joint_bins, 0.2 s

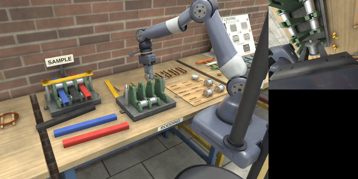R joints -24 42 70 7 83 112, 472 212 134, -29 0 -96, 96 0 -29, 33. Torso joints 484. Base. Camera -373 806 633, 75 -44 -50, -51 -86 0

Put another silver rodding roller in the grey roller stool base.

127 134 131 128 119 128 0 128 128 128 128
